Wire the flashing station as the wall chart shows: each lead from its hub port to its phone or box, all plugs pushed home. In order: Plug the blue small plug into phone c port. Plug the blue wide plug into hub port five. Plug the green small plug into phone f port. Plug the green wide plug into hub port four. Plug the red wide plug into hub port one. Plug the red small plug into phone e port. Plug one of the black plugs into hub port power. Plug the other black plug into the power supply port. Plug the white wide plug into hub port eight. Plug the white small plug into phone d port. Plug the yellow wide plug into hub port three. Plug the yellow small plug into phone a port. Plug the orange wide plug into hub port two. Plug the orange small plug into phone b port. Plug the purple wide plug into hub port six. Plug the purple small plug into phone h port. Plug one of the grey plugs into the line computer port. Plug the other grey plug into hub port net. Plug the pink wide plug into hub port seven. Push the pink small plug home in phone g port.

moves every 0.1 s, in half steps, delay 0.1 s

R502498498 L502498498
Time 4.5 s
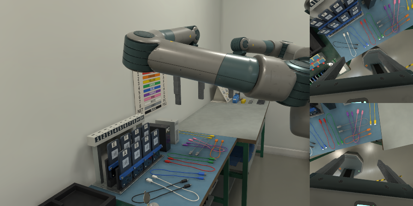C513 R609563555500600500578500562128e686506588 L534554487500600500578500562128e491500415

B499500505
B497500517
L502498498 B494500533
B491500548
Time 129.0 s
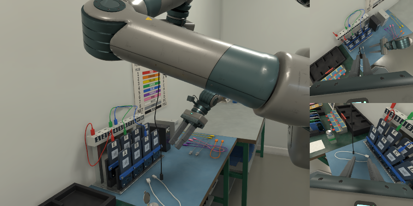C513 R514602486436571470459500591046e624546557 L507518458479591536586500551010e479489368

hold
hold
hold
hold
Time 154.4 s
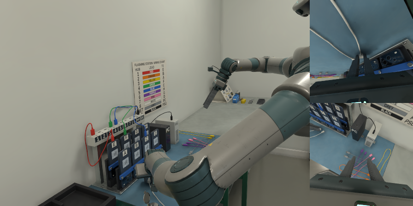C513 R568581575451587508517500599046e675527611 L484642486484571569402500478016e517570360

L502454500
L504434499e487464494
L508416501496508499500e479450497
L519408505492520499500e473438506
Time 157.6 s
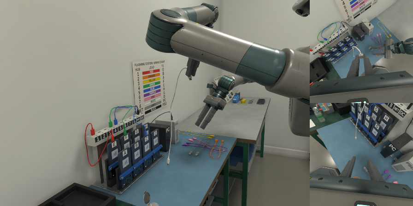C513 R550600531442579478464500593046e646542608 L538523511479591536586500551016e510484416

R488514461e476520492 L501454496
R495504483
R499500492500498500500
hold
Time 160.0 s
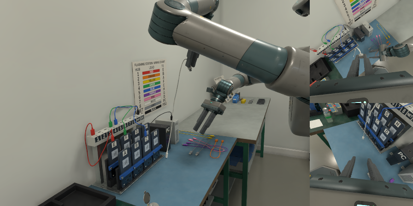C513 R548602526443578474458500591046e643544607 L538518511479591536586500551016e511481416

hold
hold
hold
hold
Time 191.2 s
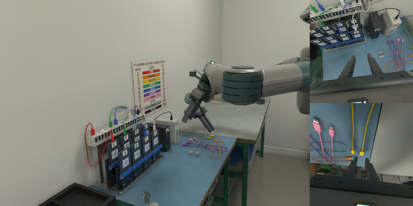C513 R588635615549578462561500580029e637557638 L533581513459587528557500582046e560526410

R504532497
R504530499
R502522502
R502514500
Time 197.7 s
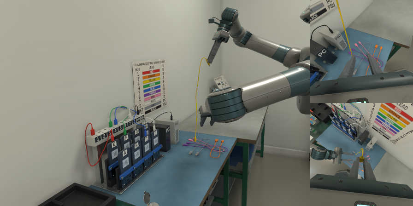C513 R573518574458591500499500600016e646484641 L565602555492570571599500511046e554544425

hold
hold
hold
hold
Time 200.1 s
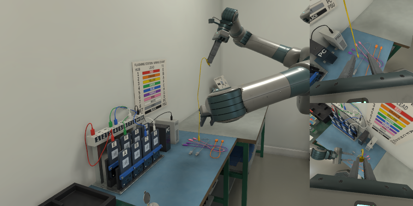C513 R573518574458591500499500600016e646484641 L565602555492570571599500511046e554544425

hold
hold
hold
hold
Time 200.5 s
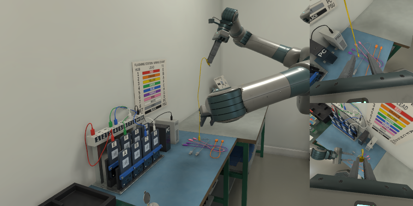C513 R573518574458591500499500600016e646484641 L565602555492570571599500511046e554544425

hold
hold
hold
hold
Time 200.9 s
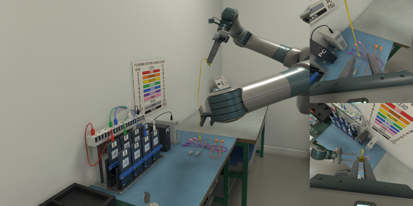C513 R573518574458591500499500600016e646484641 L565602555492570571599500511046e554544425

hold
hold
hold
hold
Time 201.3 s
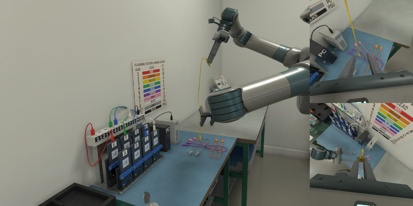C513 R573518574458591500499500600016e646484641 L565602555492570571599500511046e554544425

hold
hold
hold
hold
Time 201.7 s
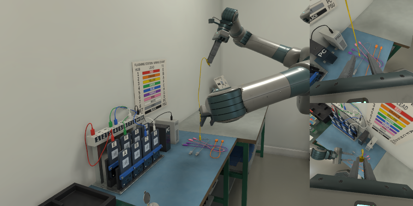C513 R573518574458591500499500600016e646484641 L565602555492570571599500511046e554544425

hold
hold
L507504505498490500500
L511510508496478501500
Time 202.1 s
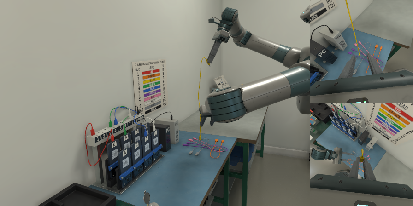C513 R573518574458591500499500600016e646484641 L565602555492570571599500511046e554544425

L519520517494458501500
L522526525494438499500
L525532532494422499500e489592651
L522536537493414497500
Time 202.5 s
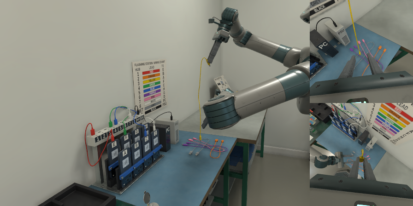C513 R573518574458591500499500600016e646484641 L568606558475573563593500537046e553552434

L518536540493410497500
L514538538493408495500e526572704
L512538537493408495500e529534700
L508538535493408495500e527498688
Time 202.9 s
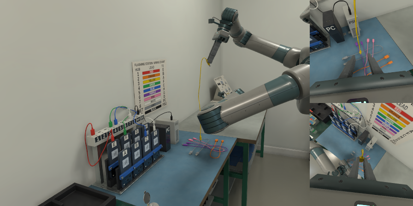C513 R573518574458591500499500600016e646484641 L570613565450577540561499579046e554567466

L501538532495410495500e531476669
L496538529497410492500e531466647
L492536524499414492500e531462621
L487534520499420492500e525458597
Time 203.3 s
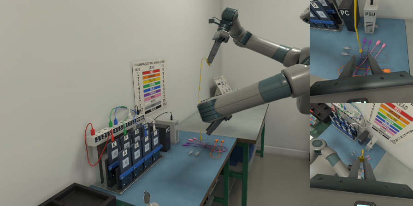C513 R573518574458591500499500600016e646484641 L570622571440580503505500600046e560564501

L479530511499436494500e517460568
L470526503499452496500e506464540
L463518496e494462515
L460514490500488500500e488460502
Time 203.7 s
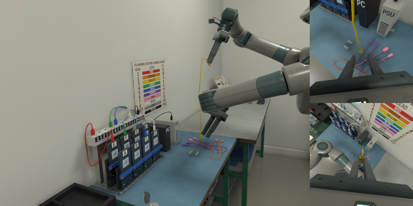C513 R573518574458591500499500600016e646484641 L566626573444581484474502597046e562559510

L466508489e488462498
L476504490e489468496
L487502494
hold
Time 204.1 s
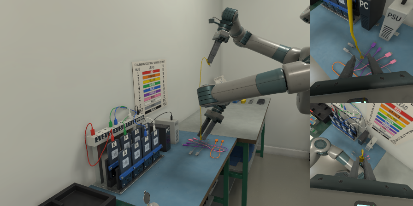C513 R573518574458591500499500600016e646484641 L560628571445581482471502596046e560551510

hold
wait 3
L502498498
L501498496
hold
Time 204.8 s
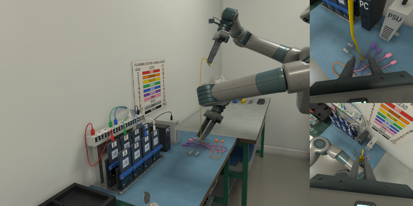C513 R573518574458591500499500600016e646484641 L560628571445581482471502596046e560551510

hold
hold
L504498501500500502500e504494512
L507498505498500502460e507490519
L507498505498500502460e507490519
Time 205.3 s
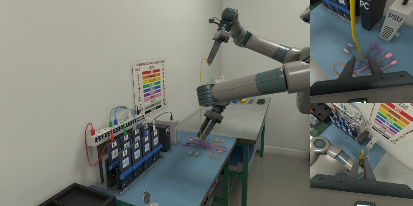C513 R573518574458591500499500600016e646484641 L560628571444581482471501596046e560550511

L505498503500500502466
hold
hold
L502498498
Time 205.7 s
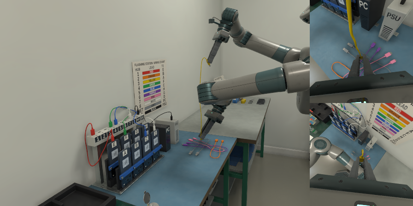C513 R573518574458591500499500600016e646484641 L560628572443580482471501596012e560550512

hold
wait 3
R495494507 L499490494500510500500e491472495
R484490517 L496480490500522500500e482446487
R467480534 L491462483500544500500
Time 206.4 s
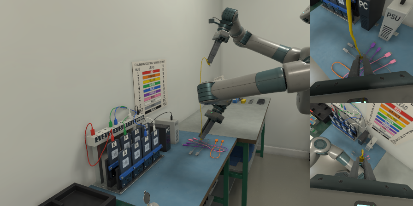C513 R573518574458591500499500600016e646484641 L560628572443580483473501596012e560549512

R451474548 L488448476500562498500
R442472558500502502500 L482436464502572498500
R442474558501506504500 L477430455502572498500
R455484552501510506500 L468426438502560498500e453432354
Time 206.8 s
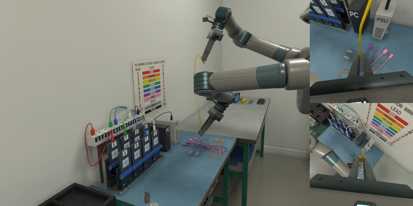C513 R564514584458591499499501600016e646485641 L558619567441581506511501599012e551532496

R472494541501516506500 L460424423500544498500e463440342
R489506530501522508500 L449424407500526500500
R499514522501526508500 L443424396500516500500
R507520519503528508500 L440426390500510500500
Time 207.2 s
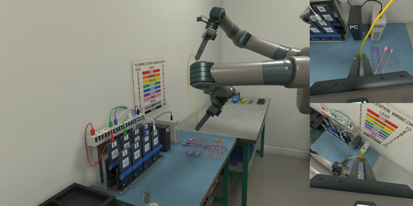C513 R559513591455589504510501600016e647485642 L550606554445581521536500593012e546521468

R509522519501530506500 L438426388500508500500
R509526519503528506500 L436424391500506500500
R506534515501526508500 L437420394498506500500
R504552510503522508500 L434414401498510500500e547452349
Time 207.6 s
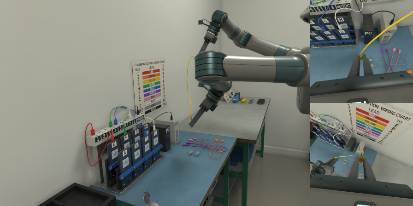C513 R560517594453587512525500597016e648486643 L540595537446581524540500592012e548514445

R501570506504518510500 L431410410498512500500
R498588502504514510500 L428404418500516500500
R496598499504510510500 L427400424500516500500
R495600497504508510500 L430402430500516502500
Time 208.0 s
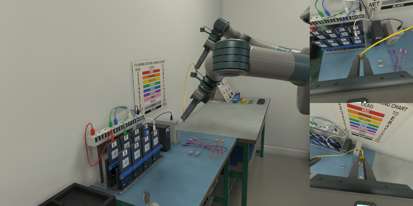C513 R559528595450585519536500593016e647491645 L528580520448581527547500588012e557507419

R497594494504508510500e485546506 L435408435500516502500
R499572496 L450428449500512502500
R499550496501504504500 L466446463500508500500
R502528500500502502500 L483470480
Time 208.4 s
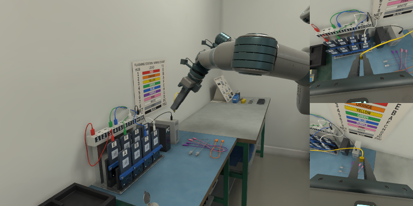C513 R558546594447581524541500591016e644500646 L516563508451581533556500583012e567506402

hold
hold
L502498502500500502500
hold
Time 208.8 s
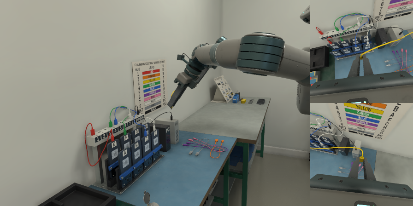C513 R558549594446581524541500591016e644501646 L514561506452581533556500583012e568506401

hold
hold
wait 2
L505496503
hold
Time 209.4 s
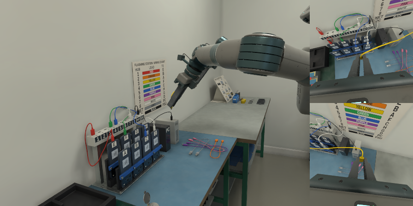C513 R558549594446581524541500591016e644501646 L514561506451581533556500583012e568506401

hold
hold
hold
B500504500
B501512500
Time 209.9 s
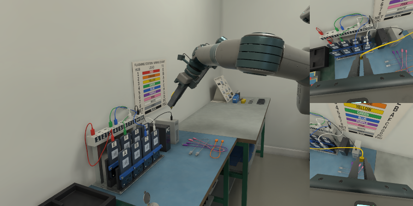C513 R558549594446581524541500591016e643501646 L514561506451581533556500583012e567506401

B502521500
B502529500
B503536500
B504543500
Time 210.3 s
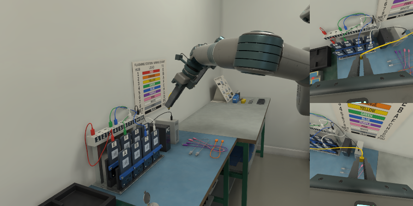C513 R554549588446581524541501591016e639501639 L510561500451581533556501583012e563506394

B504549500
B504554500
B504559501
B505562501
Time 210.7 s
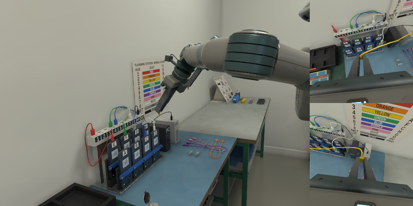C513 R542549570446581524541500591016e627501622 L497561482451581533556500583012e551506377

B505565500
B505566500
B505566501
B505565501
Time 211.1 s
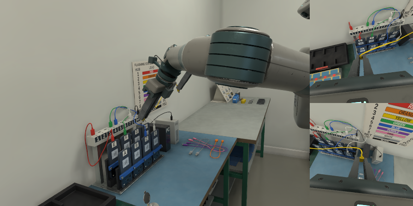C513 R525549545446581524541500591016e611501598 L482561458451581533556500583012e535506353

B505564500
B505561500
B505557501
B504552501
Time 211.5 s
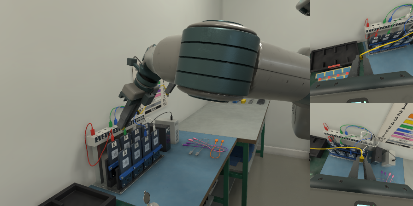C513 R510549522446581524541500591016e596501574 L466561434451581533556500583012e520506329

B503546500
B503539500
B503532500
B502524500
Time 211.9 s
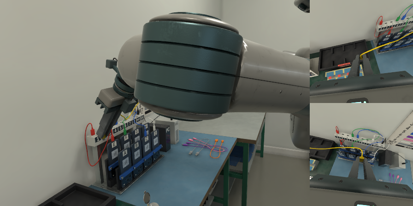C513 R498549504446581524541500591016e584501557 L454561416451581533556500583012e508506312

B501516500
B501507500
hold
hold
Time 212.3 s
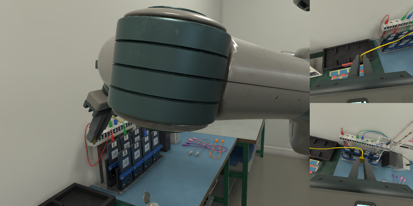C513 R494549498446581524541500591016e580501551 L450561410451581533556500583012e504506306

hold
hold
hold
hold
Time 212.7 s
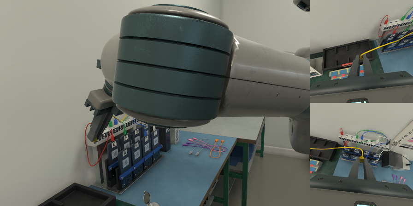C513 R494549498446581524541500591016e580501551 L450561411451581533556500583012e504506306

hold
hold
R488500500500500502500 L492494501
R465504499503502504500 L480492499500502502500
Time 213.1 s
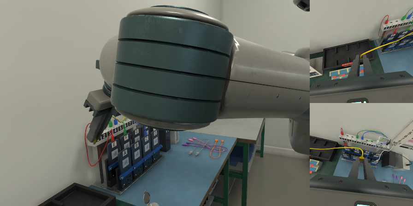C513 R494549498446581524541500591016e579501551 L450561411451581533556500583012e504506306

R429510497505504509500 L455486497502506502500
R396516498506506513500 L437482498503508504500
R370520496507508517500 L418476497505510505500
R358520498509508519500 L411472500505512505500
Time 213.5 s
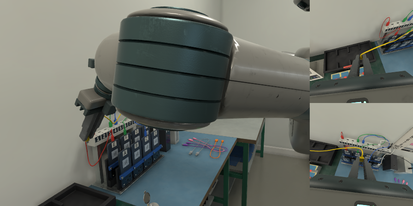C513 R483550498444578527543500590016e574503546 L443559410452580535558500581012e504506306

R354522499509508521500 L409472498505512507500
R360522498509506521500 L413474497503510508500e486492525
R379530501509506519500 L427482497503508506500e485498523
R403540503508504515500 L445490498503506506500e487500520
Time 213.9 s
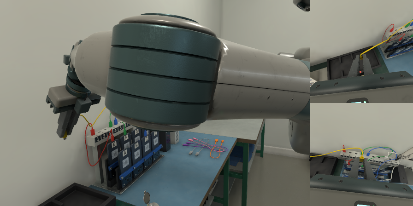C513 R458555497438571533548500588016e562508533 L427556410452578540564500577012e502506308

R436554506 L470506501
R461564508 L488518500
R478568512501500504500 L498524500
R485564510 L502524500500500500500
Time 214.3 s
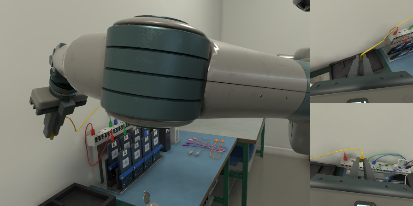C513 R444564498435566537549499587016e555515525 L419556409452576543566500575012e501507310

R491552509 L502518500
R495536505 L502512500
R498518502
L504500501
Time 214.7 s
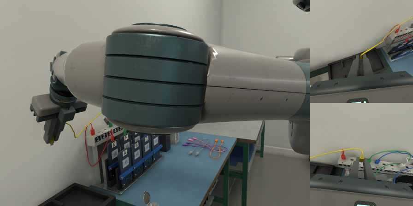C513 R441574499435566537549500587016e554521525 L419560409452576543566500575012e501508310

R502500502
hold
hold
hold
hold
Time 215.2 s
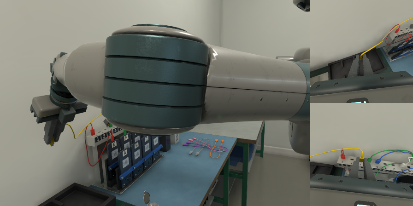C513 R441575499434566537549500587016e554522524 L419561409452576543566500575012e501508310

hold
R504494499 L504496499
hold
hold
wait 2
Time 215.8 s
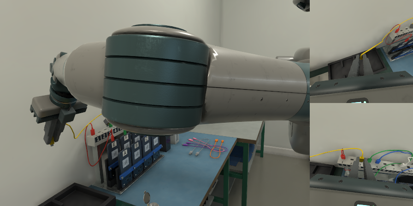C513 R441575499434566537549500587016e554522524 L419560409452576543566500575012e501509310

R500506502
R496514503
R492518503
R491514505
R491510507
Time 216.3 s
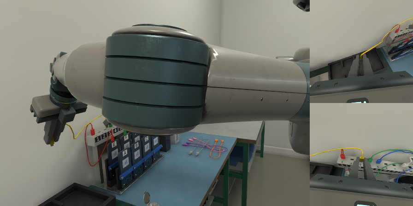C513 R440577499434566537549500587016e554523524 L419560409452576543566500575012e501509310

R493506507
R495504505
hold
R500504502
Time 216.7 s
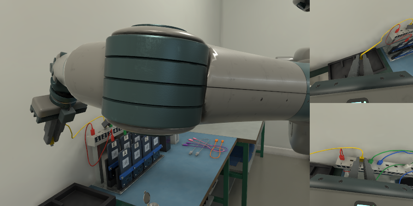C513 R438579500434566537549500587016e553524523 L419560409452576543566500575012e501508310

R502506502
R504510501
R504514501500500502500
R504518501503500504500
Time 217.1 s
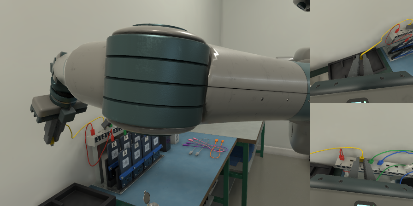C513 R438579500434565537549500587016e553525523 L419560409452576543566500575012e501508310

R506524499503500506500
R504524499503500504500
R504526501500500502500
R504518499
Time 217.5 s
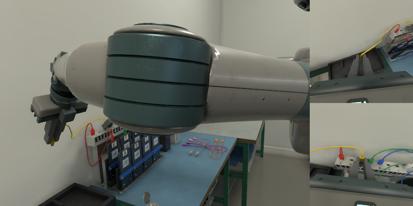C513 R438581500431562539549500587016e553527523 L419560409452576543566500575012e500508310

hold
hold
R504512501
R504506501
R504502499
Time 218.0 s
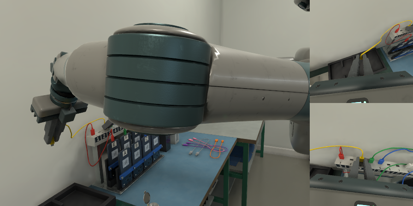C513 R438581500430560539549500587016e553528523 L419560409452576543566500575012e500509310

R504498499
R504496499500500498500
R504494499
hold
